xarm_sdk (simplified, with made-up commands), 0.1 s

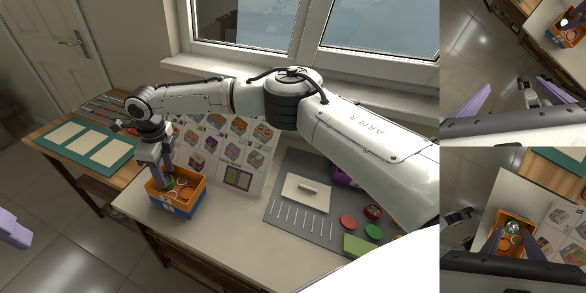R 553 -33 100, 0 0 -100, 83 -55 0, 53. L 362 251 295, 0 0 -100, 0 -100 0, 128. Base. Head -24 44. Camera 145 -33 587, 66 -29 -69, -41 -91 0
right.set_servo_cartesian([552.8, -32.8, 99.8, 179.9, -0.2, 56.4])
right.set_gripper_position(353)
left.set_servo_cartesian([362.1, 251.1, 294.7, -180.0, 0.0, 0.0])
left.set_gripper_position(850)
base.move(0.0, 0.0, 0.0)
head.move(-24.0, 44.0)

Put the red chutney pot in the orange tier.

right.set_servo_cartesian([538.5, -56.6, 131.1, 180.0, -0.2, 57.2])
left.set_servo_cartesian([362.3, 251.2, 294.6, -180.0, 0.0, 0.0])
base.move(0.1, 0.0, 0.0)
head.move(-23.8, 44.0)
